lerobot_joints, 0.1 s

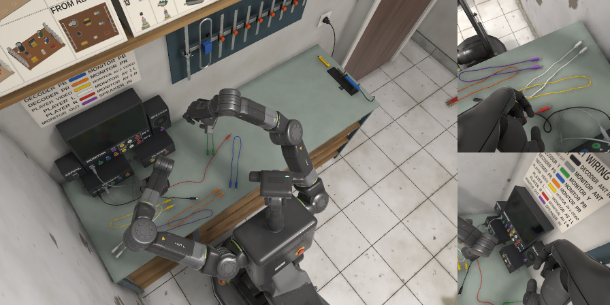R joints 149 -1 -71 45 -82 99 -155, 501 59 527, 0 0 -100, 87 50 0, 8, tips 18 31 106, 18 64 108, 7 43 74, -10 40 66, -22 39 60. L joints 138 40 -126 100 -78 87 61, 549 296 143, 61 33 -72, 77 -3 64, 8, tips 18 -31 107, 18 -63 108, 6 -44 74, -10 -40 66, -21 -39 60. Torso joints 135. Base. Camera -49 393 1604, 33 -30 -89, -58 -81 6
{"right_j1.pos": 149.4, "right_j2.pos": -0.7, "right_j3.pos": -71.1, "right_j4.pos": 45.0, "right_j5.pos": -82.5, "right_j6.pos": 98.7, "right_j7.pos": -154.5, "right_grip.pos": 8, "right_thumb_x.pos": 17.5, "right_thumb_y.pos": 30.6, "right_thumb_z.pos": 106.2, "right_index_x.pos": 18.0, "right_index_y.pos": 63.8, "right_index_z.pos": 108.0, "right_middle_x.pos": 6.6, "right_middle_y.pos": 43.3, "right_middle_z.pos": 74.3, "right_ring_x.pos": -9.9, "right_ring_y.pos": 40.1, "right_ring_z.pos": 66.4, "right_little_x.pos": -21.6, "right_little_y.pos": 39.0, "right_little_z.pos": 59.9, "left_j1.pos": 138.2, "left_j2.pos": 39.7, "left_j3.pos": -125.7, "left_j4.pos": 99.5, "left_j5.pos": -77.9, "left_j6.pos": 86.7, "left_j7.pos": 60.9, "left_grip.pos": 8, "left_thumb_x.pos": 17.7, "left_thumb_y.pos": -30.7, "left_thumb_z.pos": 106.5, "left_index_x.pos": 18.1, "left_index_y.pos": -63.5, "left_index_z.pos": 108.1, "left_middle_x.pos": 6.4, "left_middle_y.pos": -43.7, "left_middle_z.pos": 74.3, "left_ring_x.pos": -9.7, "left_ring_y.pos": -40.2, "left_ring_z.pos": 66.2, "left_little_x.pos": -21.4, "left_little_y.pos": -39.3, "left_little_z.pos": 59.8, "t1.pos": 135.3, "forward.pos": 0.0, "left.pos": 0.0, "turn_left.pos": 0.0}

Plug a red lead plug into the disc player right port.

{"right_j1.pos": 149.4, "right_j2.pos": -0.7, "right_j3.pos": -71.1, "right_j4.pos": 45.1, "right_j5.pos": -82.5, "right_j6.pos": 98.7, "right_j7.pos": -154.5, "right_grip.pos": 9, "right_thumb_x.pos": 17.6, "right_thumb_y.pos": 30.9, "right_thumb_z.pos": 105.9, "right_index_x.pos": 18.1, "right_index_y.pos": 63.9, "right_index_z.pos": 108.1, "right_middle_x.pos": 6.6, "right_middle_y.pos": 43.3, "right_middle_z.pos": 74.5, "right_ring_x.pos": -9.9, "right_ring_y.pos": 40.2, "right_ring_z.pos": 66.5, "right_little_x.pos": -21.3, "right_little_y.pos": 39.1, "right_little_z.pos": 59.5, "left_j1.pos": 131.6, "left_j2.pos": 32.3, "left_j3.pos": -126.3, "left_j4.pos": 86.3, "left_j5.pos": -70.5, "left_j6.pos": 95.3, "left_j7.pos": 53.2, "left_grip.pos": 8, "left_thumb_x.pos": 17.7, "left_thumb_y.pos": -30.6, "left_thumb_z.pos": 105.9, "left_index_x.pos": 18.1, "left_index_y.pos": -63.1, "left_index_z.pos": 108.0, "left_middle_x.pos": 6.4, "left_middle_y.pos": -43.7, "left_middle_z.pos": 74.3, "left_ring_x.pos": -9.7, "left_ring_y.pos": -40.2, "left_ring_z.pos": 66.3, "left_little_x.pos": -21.2, "left_little_y.pos": -39.3, "left_little_z.pos": 59.9, "t1.pos": 135.4, "forward.pos": 0.1, "left.pos": 0.0, "turn_left.pos": 0.0}
